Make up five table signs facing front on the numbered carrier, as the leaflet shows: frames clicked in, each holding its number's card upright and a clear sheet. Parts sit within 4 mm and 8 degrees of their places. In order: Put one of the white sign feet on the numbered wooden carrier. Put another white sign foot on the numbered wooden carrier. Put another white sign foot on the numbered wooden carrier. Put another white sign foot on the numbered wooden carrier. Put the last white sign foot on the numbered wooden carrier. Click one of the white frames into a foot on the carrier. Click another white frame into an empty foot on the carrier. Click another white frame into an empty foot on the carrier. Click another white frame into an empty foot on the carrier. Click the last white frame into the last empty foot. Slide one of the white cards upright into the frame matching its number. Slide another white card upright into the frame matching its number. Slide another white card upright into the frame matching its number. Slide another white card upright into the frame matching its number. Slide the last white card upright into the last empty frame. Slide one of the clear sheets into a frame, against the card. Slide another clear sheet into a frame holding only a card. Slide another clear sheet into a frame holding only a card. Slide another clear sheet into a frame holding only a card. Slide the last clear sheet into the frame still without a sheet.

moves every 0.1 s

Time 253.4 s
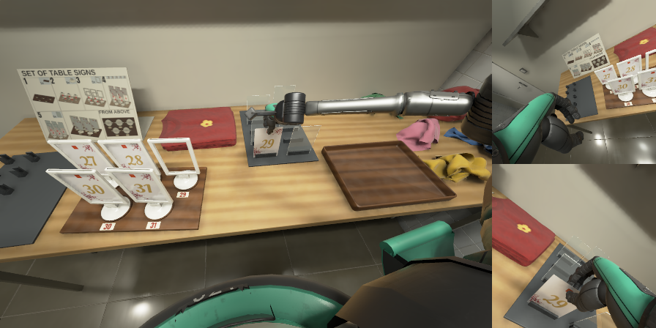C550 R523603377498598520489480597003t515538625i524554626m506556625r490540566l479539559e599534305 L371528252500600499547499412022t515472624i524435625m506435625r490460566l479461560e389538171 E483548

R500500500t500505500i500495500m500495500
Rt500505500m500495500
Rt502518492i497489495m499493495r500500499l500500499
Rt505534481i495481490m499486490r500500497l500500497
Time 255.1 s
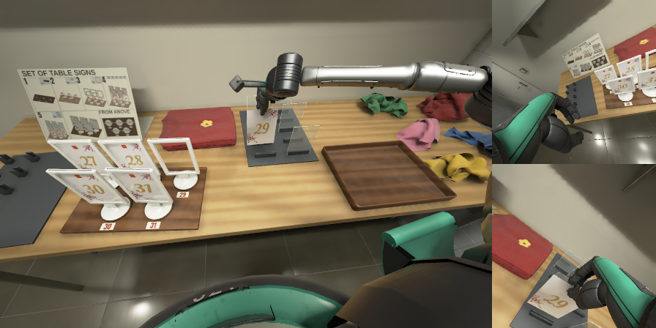C550 R513580373500598520490480597000t515543623i524551625m506552624r490542556l478542551e596528306 L371527252500600499547499412022t515472624i524435625m506435625r490460566l479461560e389538171 E483548

R457464484500502498500
R457465483500502498500
R457465482500502498500
R457465482500502498500
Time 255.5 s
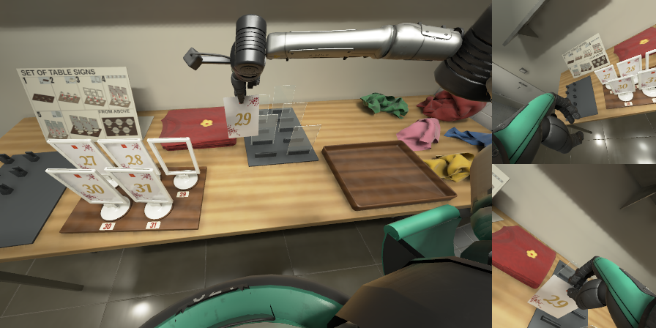C550 R496566366503598520493480598000t515543623i524551625m506552624r490542556l478542551e583519313 L371527252500600499547499412022t515472624i524435625m506435625r490460566l479461560e389537171 E483548

R457465483
R457466483501501498500
R456466483501502498500
R455468482500502498500
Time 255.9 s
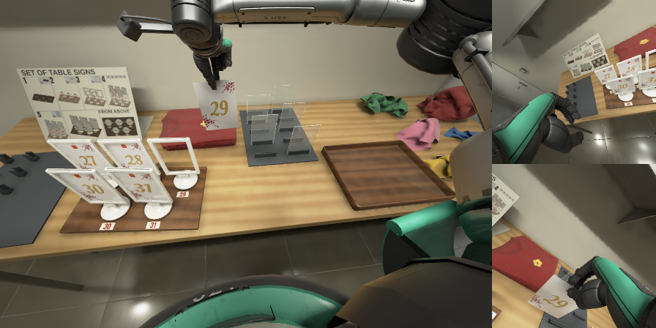C550 R479552360506598521494479598000t515543623i524551625m506552624r490542556l478542551e565512316 L371527252500600499547499412022t515472624i524435625m506435625r490460566l479461560e389537171 E483548

R454470481500502498500
R452474481501502498500i492475486r500501500
R451477481501502498500
R451482480501502498500
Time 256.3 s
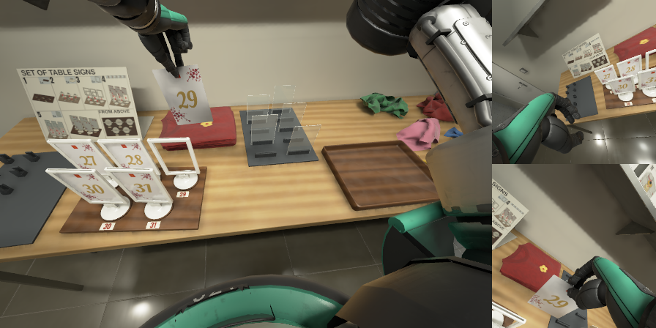C550 R459542352510597521497479598000t515543623i524551625m506552624r490543556l478542551e544506314 L371527252500600499547499412022t515472624i524435625m506435625r490460566l479461560e389537171 E483548

R452486481501502498500
R462493484
R475499490
R489501496
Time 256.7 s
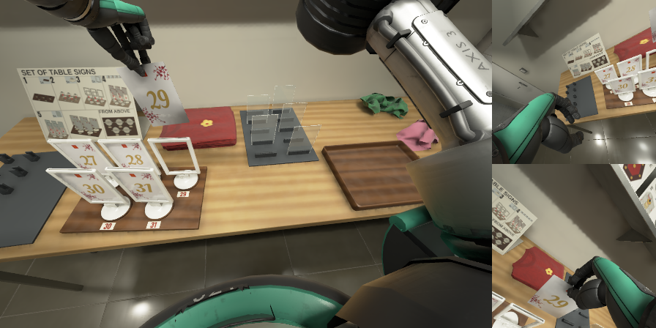C550 R446540347512597522498478598000t515543623i524551625m506552624r490543556l478542551e528504309 L371527252501600499547499412022t515472624i524435625m506435625r490460566l479461560e389537171 E483548

R497501499
hold
hold
hold
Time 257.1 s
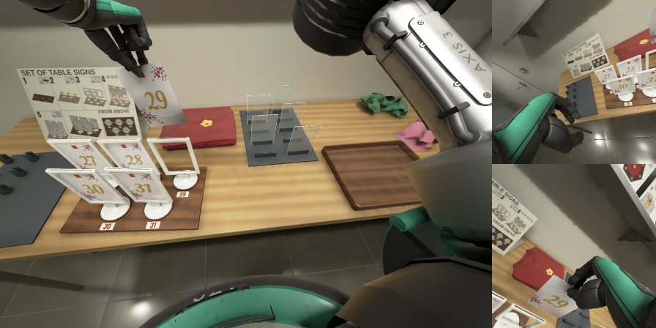C550 R445540346511597522498478598000t515543623i524551625m506552624r490543556l478542551e526504309 L371527252500600499547499412022t515472624i524435625m506435625r490460566l479461560e389537171 E483548

hold
hold
hold
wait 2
R498505497500499500500
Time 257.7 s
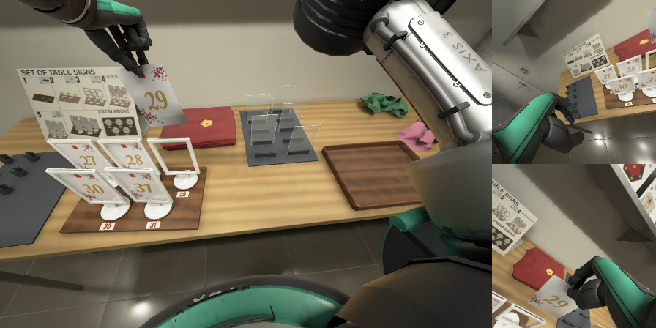C550 R445540346511597522498478598000t515543623i524551625m506552624r490543556l478542551e526504309 L371527252500600499547499412022t515472624i524435625m506435625r490460566l479461560e389537171 E483548

R495512495500497501500
R494515494
R496514496
R497512498
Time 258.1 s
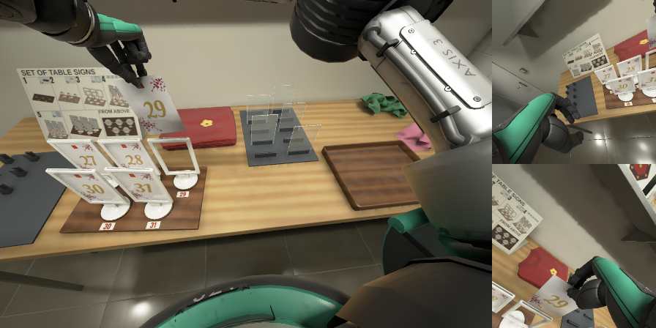C550 R443545344510597523495478597000t515543623i524551625m506552624r490543556l478542551e526506309 L371527252501600499547499412022t515472624i524435625m506435625r490460566l479461560e389537171 E483548

R499511501
hold
hold
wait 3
R500501500t507539474i492474485m498481488
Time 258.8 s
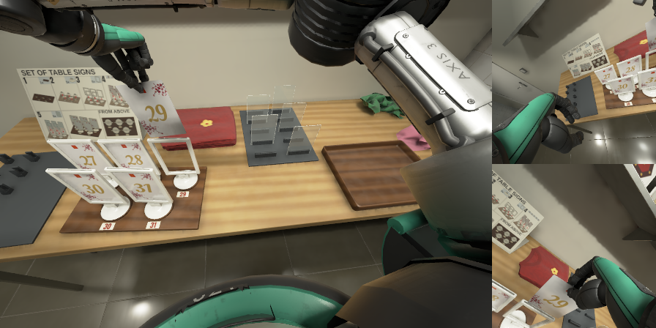C550 R443548345510597522495478597000t515543623i524551625m506552624r490543556l478542551e526507310 L371527252500600499547499412022t515472624i524435625m506435625r490460566l479461560e389537171 E483548

R500503500
R500505501
R500505501
R500505501
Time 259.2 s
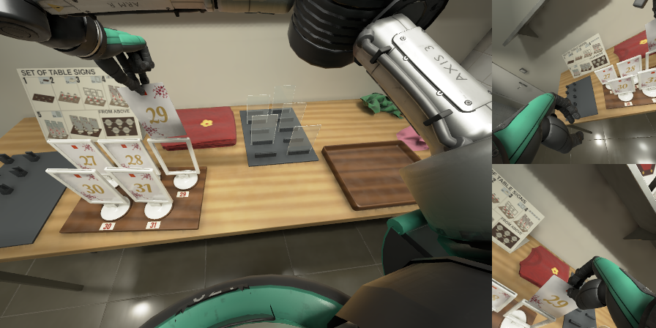C550 R443549345510597522495478597000t515543623i524551625m507552624r490543556l478542551e526508310 L371527252501600499547499412022t515472624i524435625m506435625r490460566l479461560e389537171 E483548

R500504501
R499504501
R498504500
R496504499
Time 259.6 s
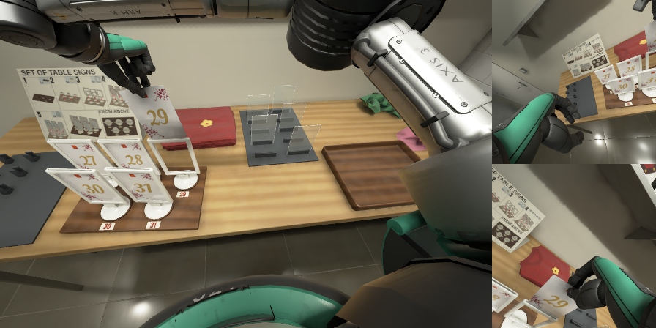C550 R442551345510597522495478597000t515543623i524551625m507552624r490543556l478542551e525509310 L371527252500600499547499412022t515472624i524435625m506435625r490460566l479461560e389537171 E483548

R497504499
R498505499e497505501
R500506499e499508503
R501506499e501510504
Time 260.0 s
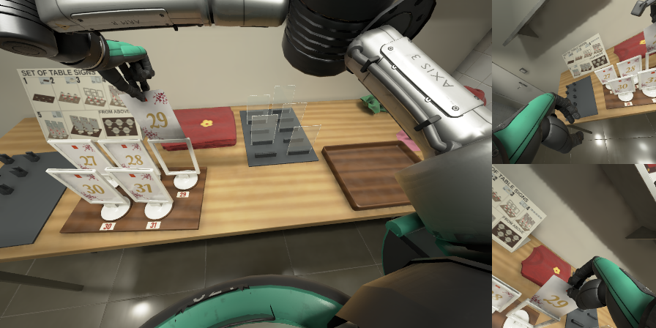C550 R442553345510597522495478597000t515543623i524551625m507552624r490543556l478542551e524511311 L371528252501600499547499412022t515472624i524435625m506435625r490460566l479461560e389537171 E483548

R501504500e500508503
Re500506502
R500500500
hold
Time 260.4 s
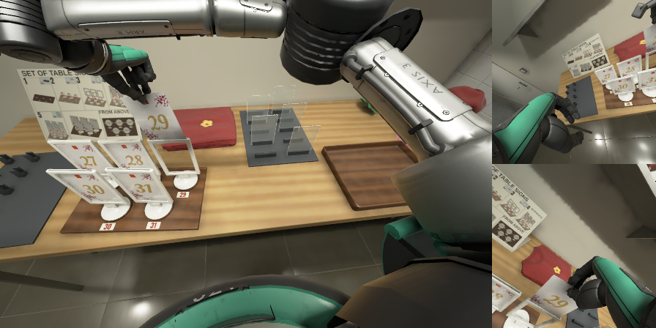C550 R442555345510597522495478597000t515543623i524551625m507552624r490543556l478542551e524513311 L371528252500600499547499412022t515472624i524435625m506435625r490460566l479461560e389538171 E483548

hold
R506505501499500503500
R511510501499500507500
R514514502499500509500
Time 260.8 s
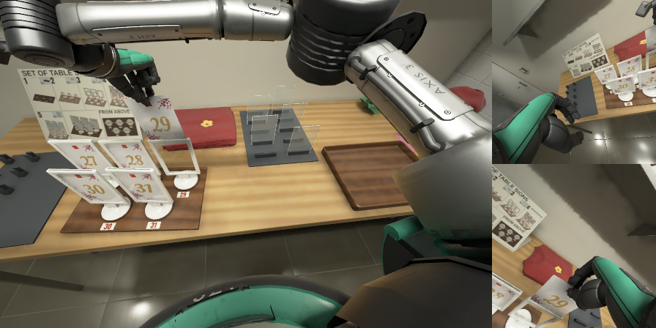C550 R444557345506597522496479598000t515543623i524551625m507552624r490543556l478542551e528514313 L371528252501600499547499412022t515472624i524435625m506435625r490460566l479461560e389538171 E483548

R513516502500500508500
R508523501
R502529500
R499533499499500500500
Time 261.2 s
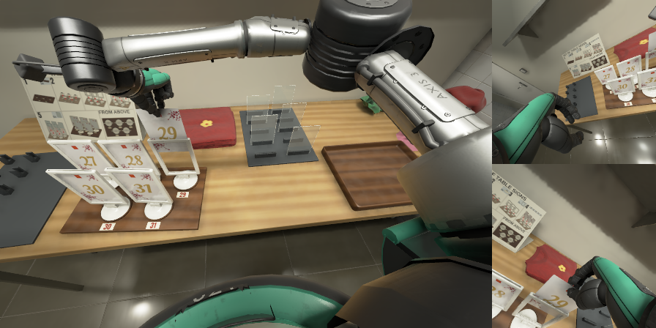C550 R446566345499598522498478598000t515543623i524551625m507552624r490543556l478542551e533519316 L371528252500600499547499412022t515472624i524435625m506435625r490460566l479461560e389538171 E483548

R499533500499501500500
R500530501498503500500
R501526501498504500500
R500522501497505500500
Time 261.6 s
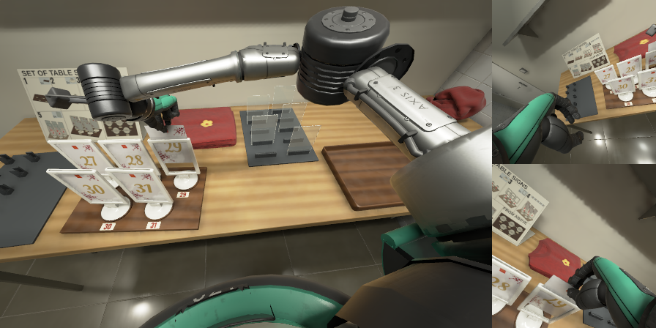C550 R446578345499598519501481598000t515543623i524551625m507552624r490543556l478542551e532524317 L371528252500600499547499412022t515472624i524435625m506435625r490460566l479461560e389538171 E483548

R500519501498504500500
R500512500499503500500
hold
hold
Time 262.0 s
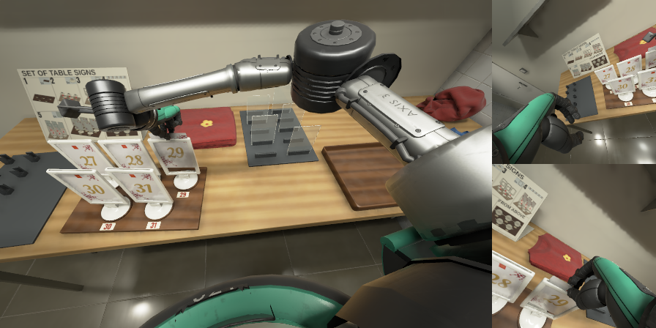C550 R446583346500598518505482598000t515543623i524551625m507552624r490543556l478542551e530527316 L371528252501600499547499412022t515472624i524435625m506435625r490460566l479461560e389538171 E483548

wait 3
R500499500t505531483i494480490m498485491
R501498500t501511496i498493498m499495498
Rt500499500i500501500m500501500
Rt500499500
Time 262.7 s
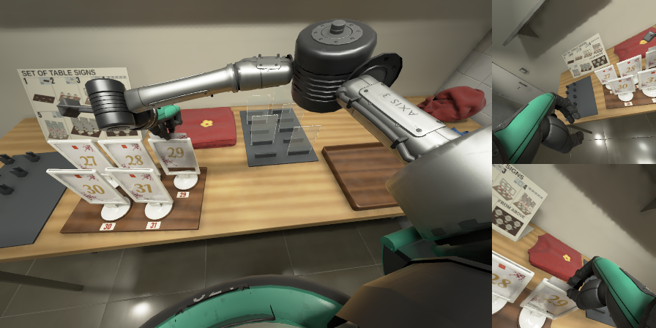C550 R447583345500598518505482598000t515541624i524552626m506553625r490543556l478542551e530527316 L371528252501600499547499412022t515472624i524435625m506435625r490460566l479461560e389538171 E483548

Rt500499499i500502499m501502499
Rt500499500i500502500m500502500
Rt500495500i500507500m500506500r500499501l500499501
Rt500488501i500512500m500510501r500497503
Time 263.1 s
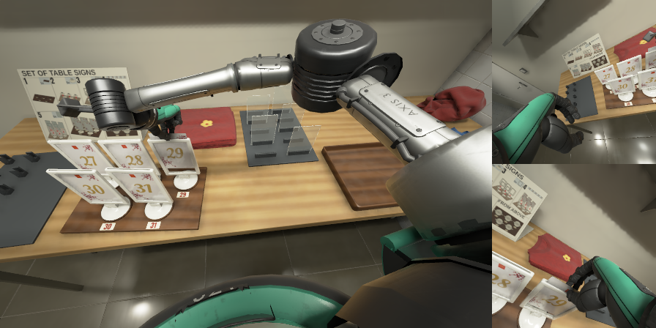C550 R447583345500598518505482598003t515538624i524555626m507557625r490542556l478542551e530527316 L371528252501600499547499412022t515472624i524435625m506435625r490460566l479461560e389538171 E483548

Rt500490501r500498506l500499504
Rr500500505l501497505
Rm499501500r500500503l501498506
Rr500500502
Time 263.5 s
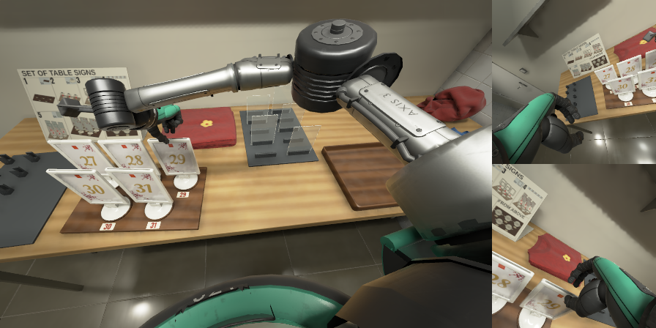C550 R447583346500598518505482598022t515528625i524565625m507565625r490541562l479539556e530527316 L371528252500600499547499412022t515472624i524435625m506435625r490460566l479461560e389538171 E483548

R501495500r500500502l500501503
R504483501r500500502l500500502
R514478504r500500502
R533486510500499500500r500500502
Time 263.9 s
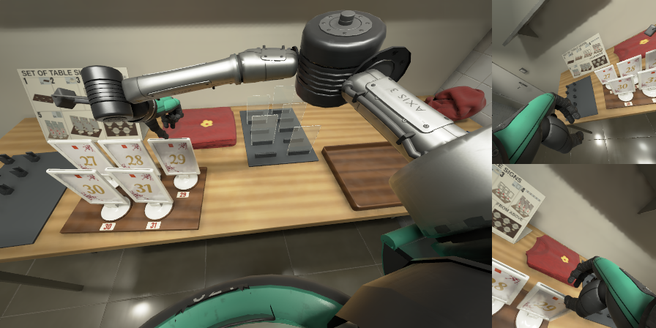C550 R449578346500598518505482598022t515528625i524565625m506565625r490540565l478539560e533524317 L371528252501600499547499412022t515472624i524435625m506435625r490460566l479461560e389538171 E483548

R548499515500498500500
R556506518500497500500
R556509518500497500500
R555509518
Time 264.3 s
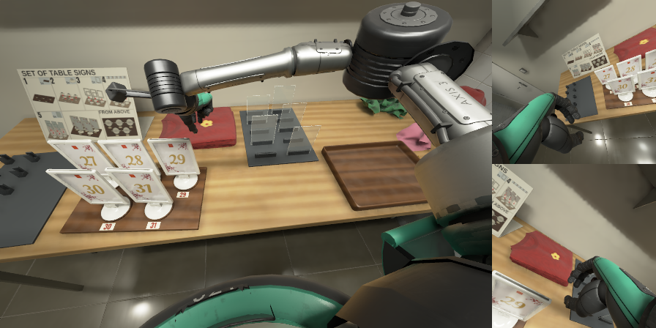C550 R469579352499598518502482598022t515528625i524565625m506565625r490540566l478539560e554523320 L371528252501600499547499412022t515472624i524435625m506435625r490460566l479461560e389538171 E483548

R554509517500498499500
R554509517501498499500
R554509517501497500500
R555509517
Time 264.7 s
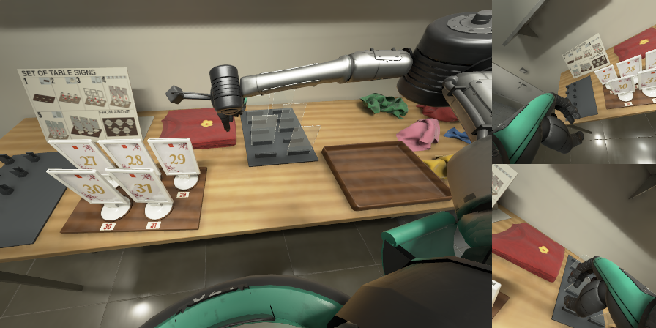C550 R491583359499598519498481598022t515528625i524565625m506565625r490540566l478539560e576525316 L371528252501600499547499412022t515472624i524435625m506435625r490460566l479461560e389538171 E483548

R555509517500498500500
R555509518500498499500
R554509518500497499500
R554509517
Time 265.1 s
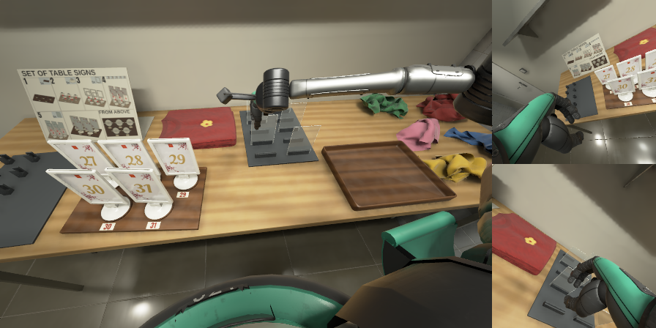C550 R513586366499598519495481598022t515528625i524565625m506565625r490540566l478539560e595528307 L371528252501600499547499412022t515472624i524435625m506435625r490460566l479461560e389538171 E483548

R555509517500498500500
R555509517501498500500
R555509517501497500500
R555509517501496500500
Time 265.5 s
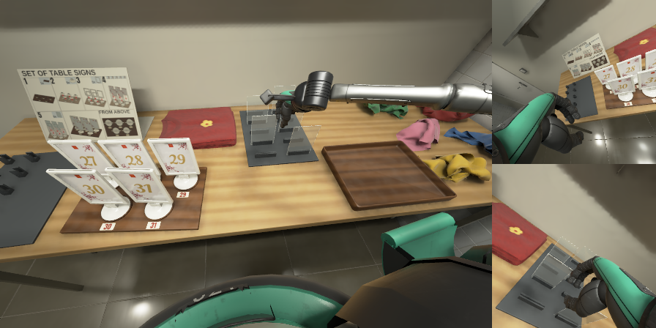C550 R532589372498598519492480598022t515528625i524565625m506565625r490540566l478539560e609531294 L371528252501600499547499412022t515472624i524435625m506435625r490460566l479461560e389538171 E483548

R553509517500496500500
R550508516
R542507514
R530505510
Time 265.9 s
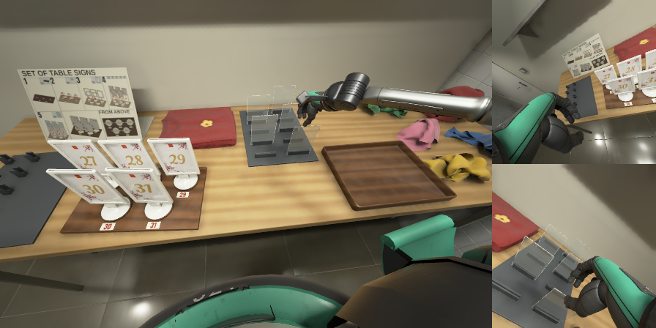C550 R554594379497598519488481597022t515528625i524565625m506565625r490540566l478539560e616533285 L371528252501600499547499412022t515472624i524435625m506435625r490460566l479461560e389538171 E483548

R517502505
R507500502
hold
hold
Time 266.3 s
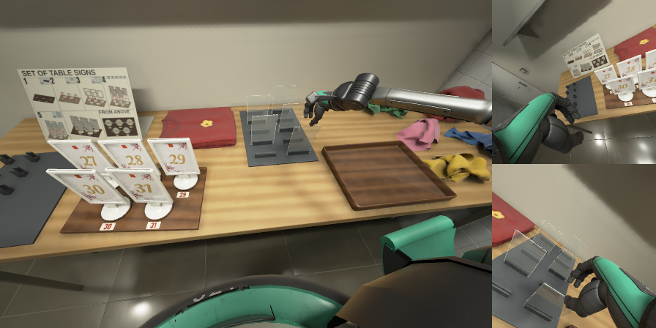C550 R559594381497598519488481597022t515528625i524565625m506565625r490540566l478539560e617534283 L371528252501600499547499412022t515472624i524435625m506435625r490460566l479461560e389538171 E483548

hold
hold
R499510499501501499500
R498519498t500504500i500497500m500497500
R499523498t500506500i500495500m500495500
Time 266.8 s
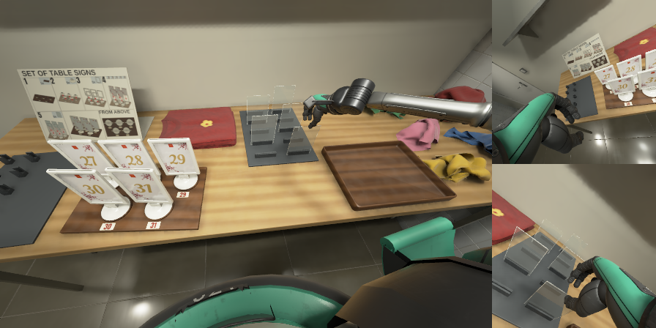C550 R559598381498598520489480597021t515529625i524565625m506564625r490540566l478539560e617534284 L371528252500600499547499412022t515472624i524435625m506435625r490460566l479461560e389538171 E483548

R500520499t500506500i500495500m500495500
R500513499t500506500i500495500m500495500
Rt500505500i500495500m500495500
Rt500505500i500495500m500495500
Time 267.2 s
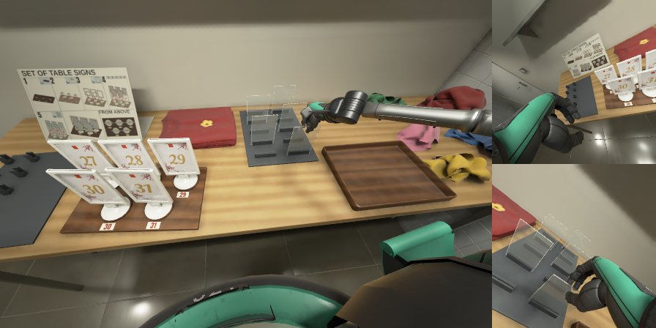C550 R559603380498598520489480597006t515536625i524558626m506558625r490540566l478539560e616535285 L371528252500600499547499412022t515472624i524435625m506435625r490460566l479461560e389538171 E483548

Rt500505500i500494500m500495500
Rt500505500i500494500m500495500
Rt500507498i499497499m500497499
Rt503525489i497490495m499490494r500500498l501501498
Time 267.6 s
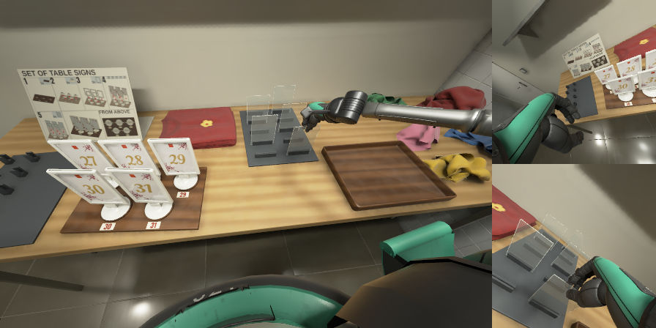C550 R559603380498598520489480597000t515540625i524553626m506553626r490540566l478539560e616535285 L371528252500600499547499412022t515472624i524435625m506435625r490460566l479461560e389538171 E483548

Rt506540476i495482490m498482488r500500497
Rt507543471i494478488m498479486r500500497l501501497
Rm498478486r500500497
Ri495477487m497478485r500500497l500500498
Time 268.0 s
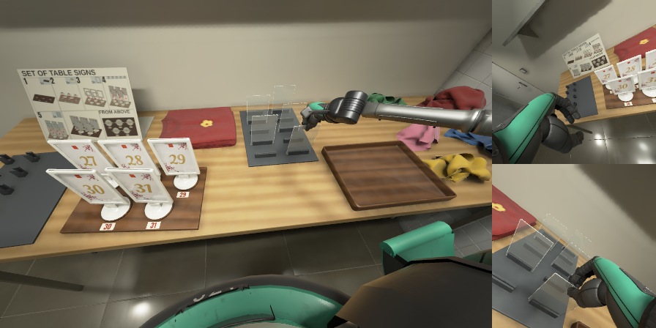C550 R559603380498598520489480597000t515544624i524553625m507553625r490540562l479540556e616535285 L371528252500600499547499412022t515472624i524435625m506435625r490460566l479461560e389538171 E483548

Rt506541473i494477488r500500497l500500498
Rr500500497l500500498
R500498500
R500491500r500501497l500501498
R500482500
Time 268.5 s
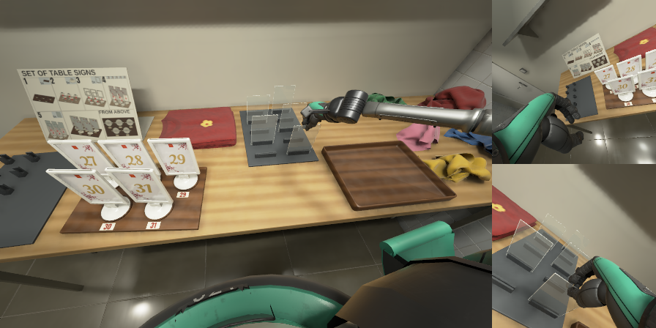C550 R558602380498598520489480597000t515544624i524553625m507553625r490541559l479540554e616535285 L371528252500600499547499412022t515472624i524435625m506435625r490460566l479461560e389538171 E483548

R500475500
R501473500r500501499l500501498
R501476500
R500481500
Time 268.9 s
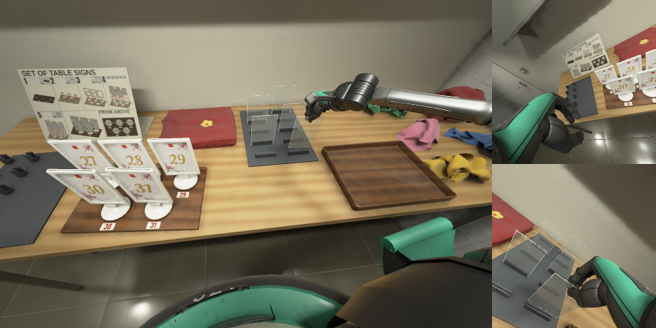C550 R559592380498598520489480597000t515544624i524553625m507553625r490542557l478542551e617534283 L371528252500600499547499412022t515472624i524435625m506435625r490460566l479461560e389538171 E483548

R500489500m497477485r499501499
hold
hold
hold
R489494497
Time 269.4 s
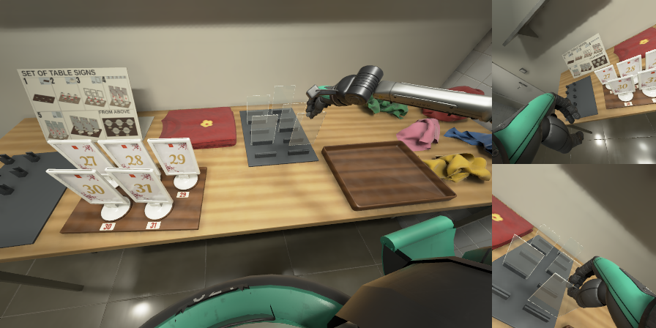C550 R559590380498598520489480597000t515544624i524553625m507553625r489543556l478542551e618534282 L371528252500600499547499412022t515472624i524435625m506435625r490460566l479461560e389538171 E483548

R477488493
R463481489500501499500e491491515 Le499500500
R456478487500501498500e488489520
R452475486e484488524
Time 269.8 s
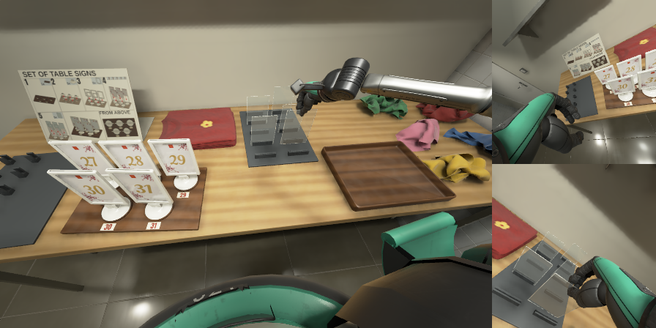C549 R546584377499598521490480597000t515544624i524553625m507553625r489543556l478542551e614532287 L371528252500600499547499412022t515472624i524435625m506435625r490460566l479461560e389538171 E483548

R452477485500501498500e480488524
R452475485
R453476485
R452475486500500499500
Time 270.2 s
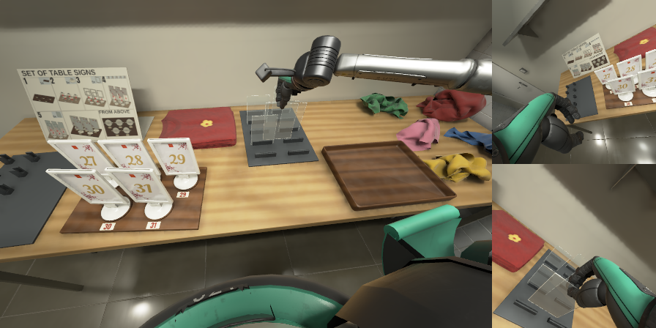C550 R527573371501598521490479597000t515544624i524553625m507553625r489543556l478542551e606526297 L371528252500600499547499412022t515472624i524435625m506435625r490460566l479461560e389538171 E483548

R452475486500501498500
R452476485e464481525
R452476485e461479522
R452475485500500499500
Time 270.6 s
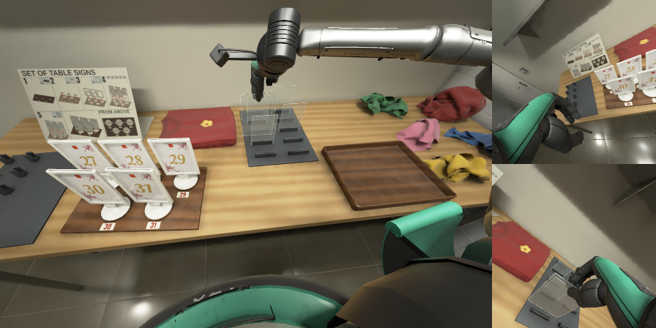C550 R508564365503598521491479597000t515544624i524553625m507553625r489543556l478542551e592519308 L371528252500600499547499412022t515472624i524435625m506435625r490460566l479461560e389538171 E483548

R453475486500500498500
R453475485
R452476485500501499500
R452476485500501499500
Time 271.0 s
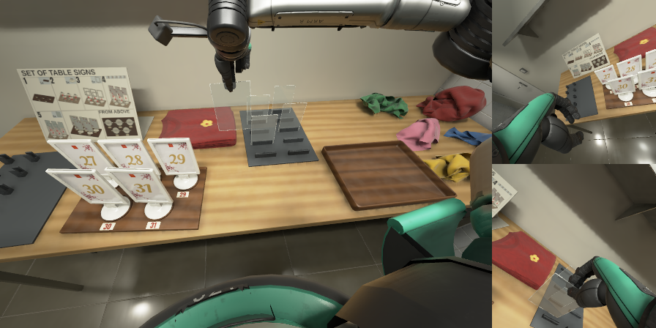C550 R489554359506598521491480597000t515544624i524553625m507553625r489543556l478542551e574511314 L371527252500600499547499412022t515472624i524435625m506435625r490460566l479461560e389538171 E483548

R452478485500501499500
R451479485500501499500
R450480485500500498500
R450483484501501498500
